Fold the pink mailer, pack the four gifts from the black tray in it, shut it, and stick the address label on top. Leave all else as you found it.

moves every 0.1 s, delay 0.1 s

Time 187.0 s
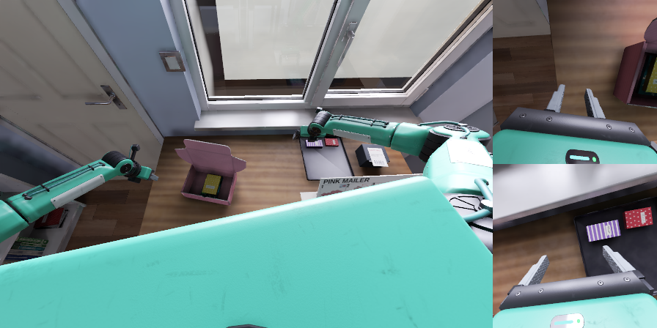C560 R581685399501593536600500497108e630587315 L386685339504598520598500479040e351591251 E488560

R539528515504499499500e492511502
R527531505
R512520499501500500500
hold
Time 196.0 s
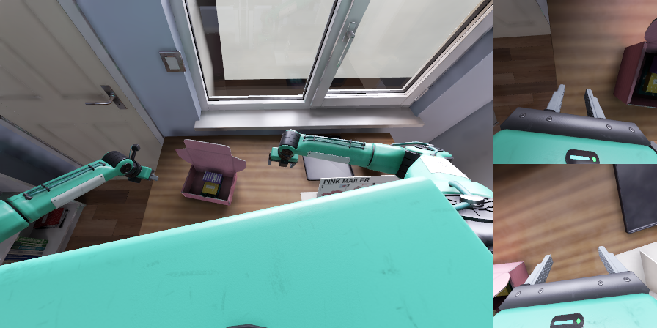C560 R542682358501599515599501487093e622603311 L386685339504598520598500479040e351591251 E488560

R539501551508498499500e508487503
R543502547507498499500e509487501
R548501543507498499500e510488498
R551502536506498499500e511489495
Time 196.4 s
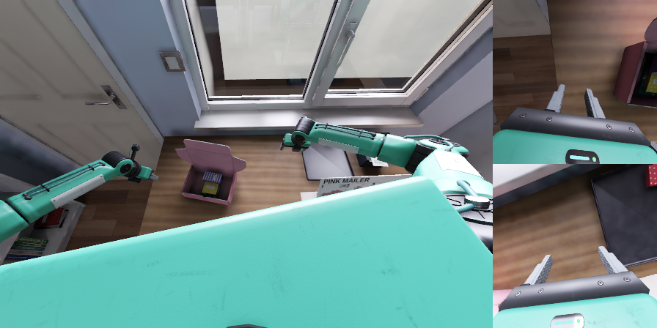C560 R559683380502597525599501490093e626598312 L386685339504598520598500479040e351591251 E488560

R555501531505498500500e512489494
R558501527505498500500e513489493
R559502525505499499500e511490494
R558502524505499499500
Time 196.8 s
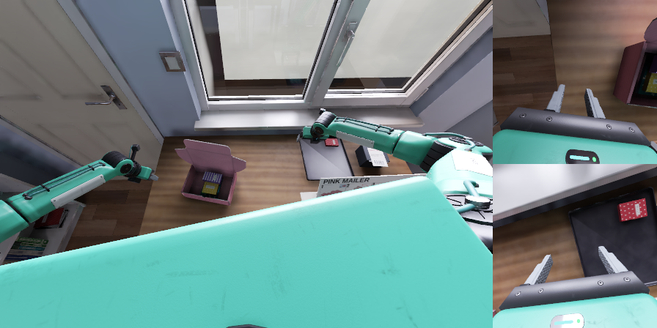C560 R584684394501595532600501493093e632592309 L386685339504598520598500479040e351591251 E488560

R558501524505499499500
R559502524505498499500
R557507523505498500500
R555515520504499500500
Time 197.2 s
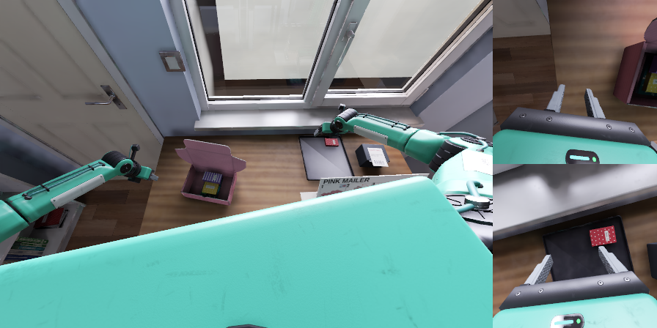C560 R609685406501592538600500496093e635590307 L386685339504598520598500479040e351591251 E488560

R546524514503500499500
R532530506
R518525500
R506512498
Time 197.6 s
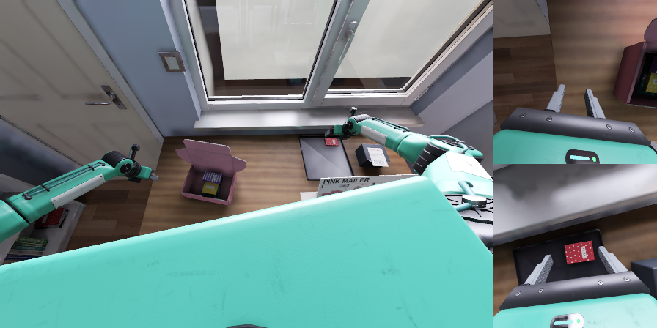C560 R627696411501591541600500496093e630595309 L386685339504598520598500479040e351591250 E488560

R500502498
hold
hold
R499499499
hold
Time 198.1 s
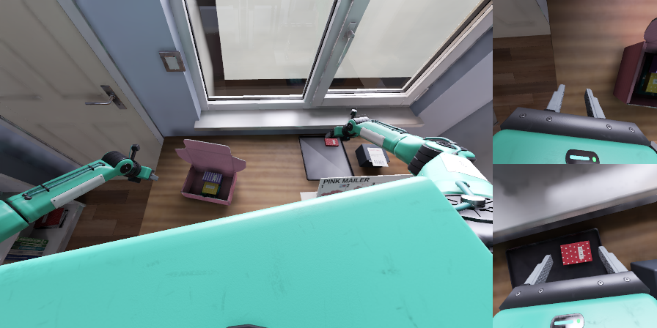C560 R627698411502591541600500496093e628598309 L386685339504598520598500479040e351591251 E488560

R499499500
hold
hold
R499498499
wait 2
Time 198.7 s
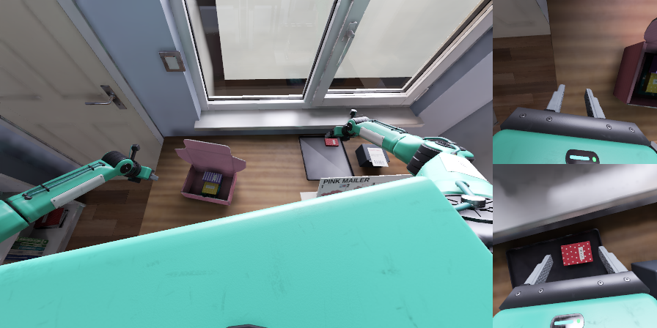C560 R627698411502591541600500496093e627598310 L386685339504598520598500479040e351591251 E488560

R500494499e498493504 L500494499e501494503
R500487499e498486504 L500487499e501487503
R500482499e497484502 L499483499e501484502
R499484498e497488501 L500486499e502487502
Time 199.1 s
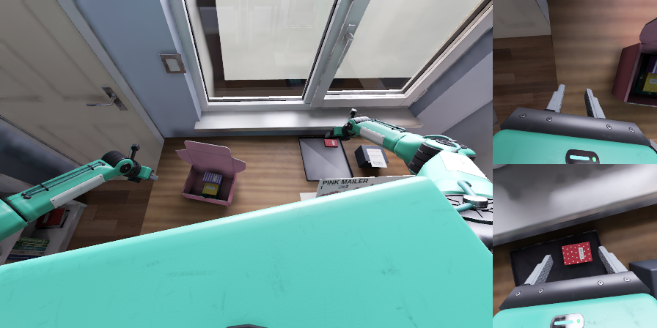C560 R627698411502591541600500496093e628598310 L386685339504598520598500479040e350591251 E488560

Re497494502 L500492499e501493502
hold
hold
hold
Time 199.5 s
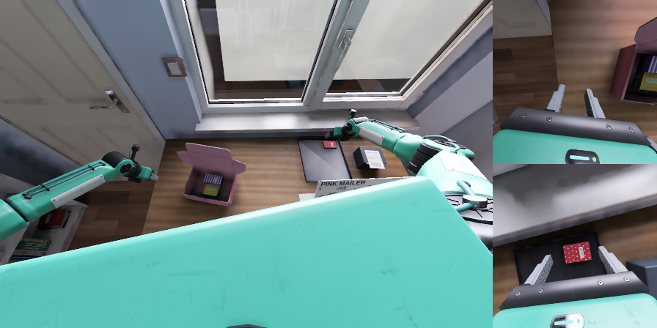C560 R627698411502591541600500496093e627597310 L386685339504598520598500479040e351590251 E488560

hold
R500510497500499500497
R500524496500499500497
R499530496
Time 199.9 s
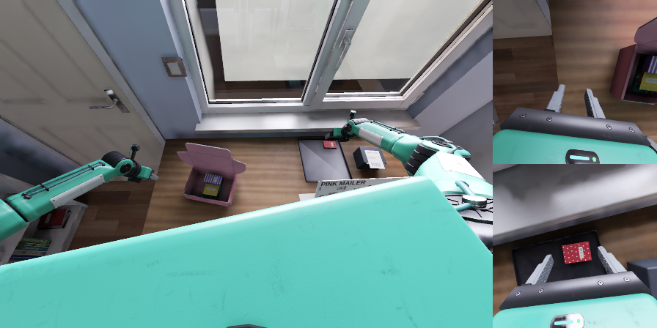C560 R627702411501591541600500497090e627598311 L386685339504598520598500479040e350590251 E488560

R499529496
R500526497
R500522498501500499480
R501512498
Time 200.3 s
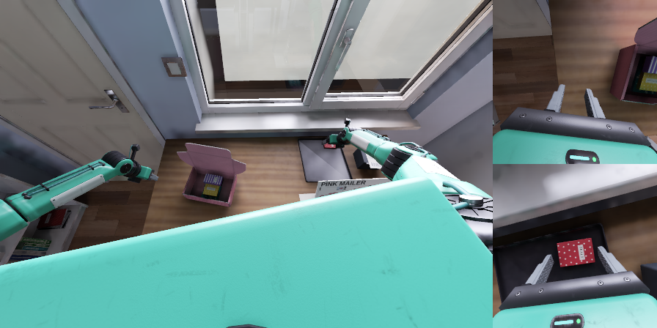C560 R627714410501591541600500497079e616607313 L386685339504598520598500479040e351590251 E488560

R501504497
hold
R501503497499500500495
hold
hold
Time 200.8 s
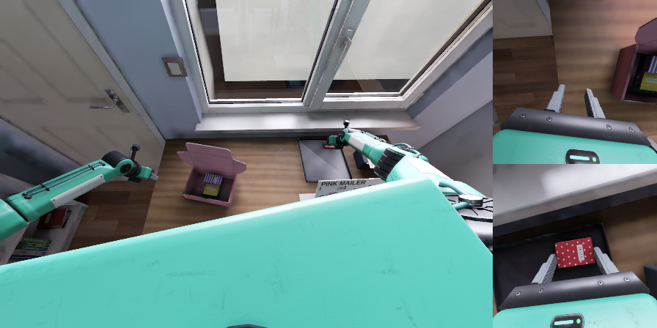C560 R628716411501591542600500497074e613610314 L387685339504598520598500479040e351590251 E488560

R501486498
R500468497
R493451494
R481446489e541460486
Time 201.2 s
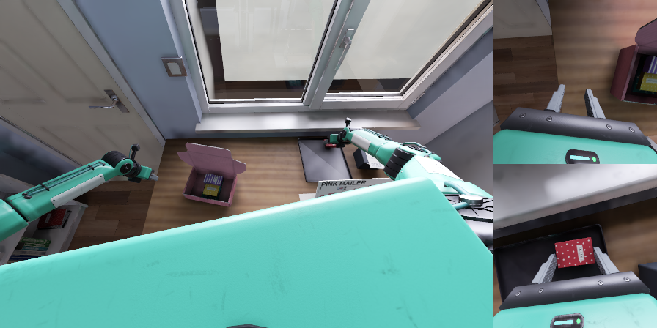C560 R628710410502591542600499497074e620605311 L386685339504598520598500479040e351590251 E488560

R465456484498500500500
R450472479497501500500
R441484477497502500500
R440490477497502500500
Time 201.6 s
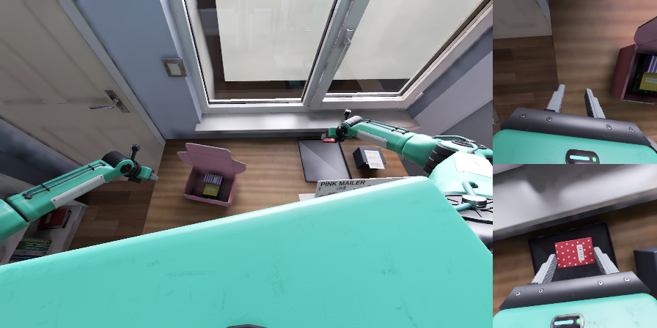C560 R614693405502592540600499496074e634592307 L386685339504598520598500479040e351590251 E488560

R441493476497502500500
R440493475497502500500e492506507
R440493476497501500500e488508510
R441493476497501500500e485511511
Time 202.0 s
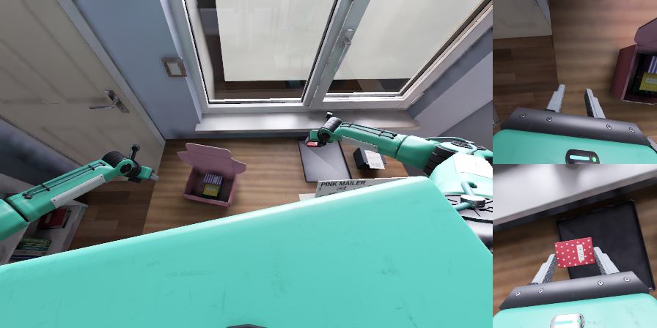C560 R588689394504593536600498493074e633593307 L386685339504598520598500479040e351590251 E488560

R442493473497502500500
R445493470497502499500
R449493463496502499500
R454494457496502500500
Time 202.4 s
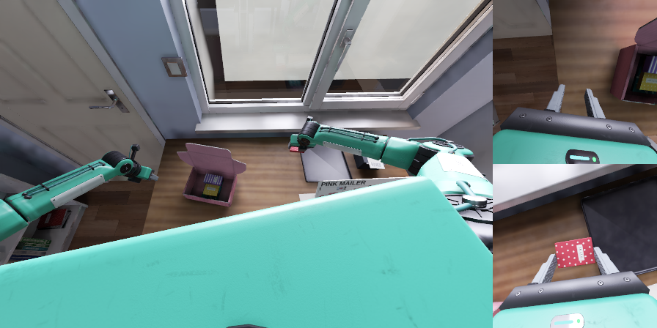C560 R563686382506595532600497490074e627598310 L386685339504598520598500479040e351590251 E488560

R460494451495502500500e488511503
R464494447495503499500e489511502
R467494446495503499500e488513500
R468495444495503499500e487516499
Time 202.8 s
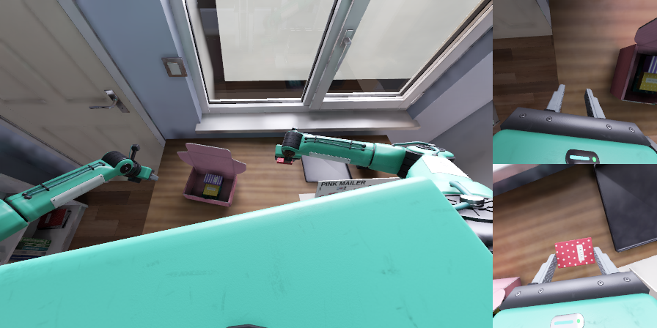C560 R546684362508596525599496487074e622604311 L386685339504598520598500479040e351590251 E488560

R468494443495502499500e484518499
R468494445495502499500e481520499
R464495448495503499500e474523501
R459497454495503499500e465526503
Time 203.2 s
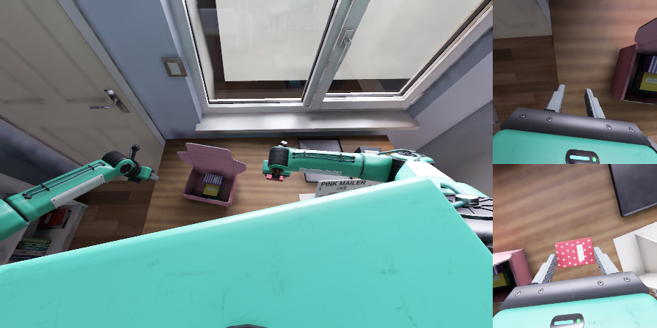C560 R532681338510598518598493484074e616611310 L386685339504598520598500479040e351590251 E488560

R450500468498502500500e455527505
R443504484502500501500e447525507
R438506498504499502500e443521509
R438507507504500502500e442516510
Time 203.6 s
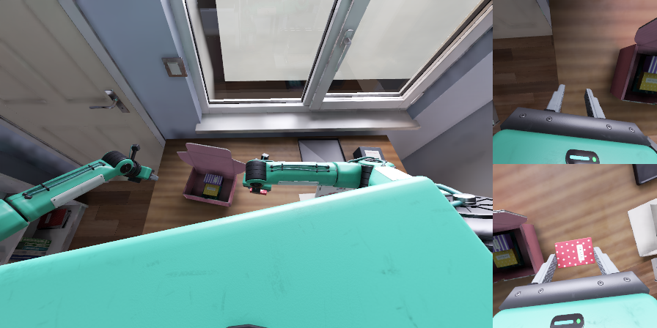C560 R511682324511598515598492481074e597623312 L386685339504598520598500479040e351590251 E488560

R439507510504500502500e442512508
R439507511505499502500e442508506
R439507511505499503500e442505504
R439508510505499503500e442502502
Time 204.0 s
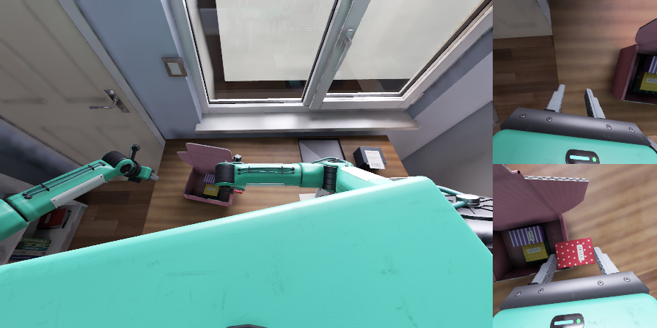C560 R484685327509597521598495481074e572628314 L387685339504598520598500479040e351590251 E488560

R441512510506499502500e442500498
R447519508507499502500e445499493
R467534503510500500500e460504487
R487547499513500499500e474509482
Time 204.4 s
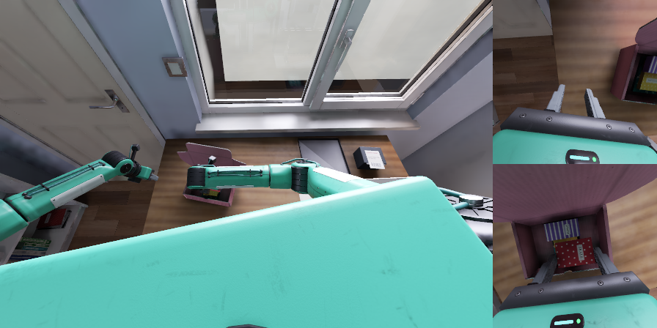C560 R458692331507596529598499481074e547629313 L387685339504598520598500479040e352590251 E488560

R499545498510499500500e486509483
R503532499
R503517500501500500500
R502506500
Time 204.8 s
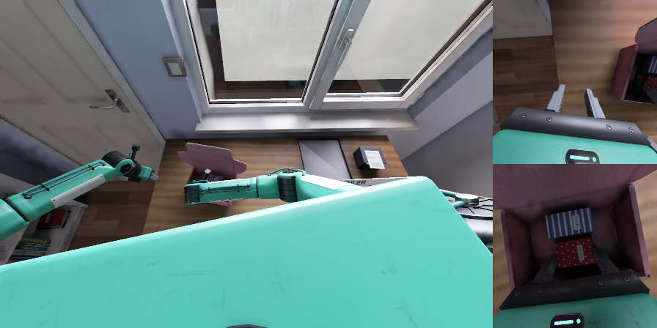C560 R454709331507591541598500482074e540632307 L387685339504598520598500479040e352590251 E488560

hold
hold
R503505500499500500515
hold
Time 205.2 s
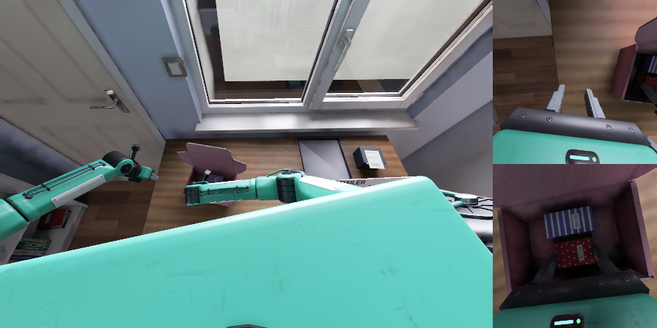C560 R454709331508591541598500481074e538632306 L387685339504598520598500479040e351590252 E488560

hold
hold
R502495499 L504499498500500500494
R502479499 L516502495
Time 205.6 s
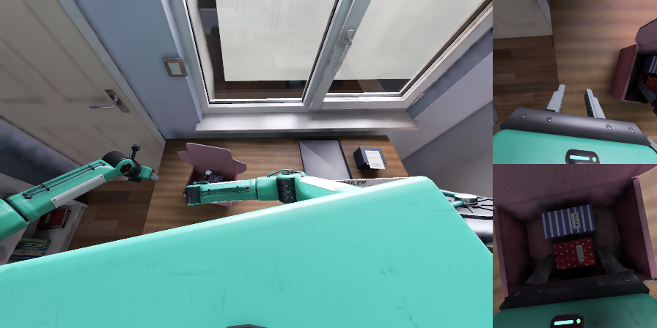C560 R455711331508591541598500481089e539632306 L387685339504598520598500479040e352590251 E488560

R505463499500500501500 L530506491
R522462499496499504500e535495517 L543510487
R543471497491499507460e558496517 L550512485500499501500
R558482496488499509460e574497510 L554512484
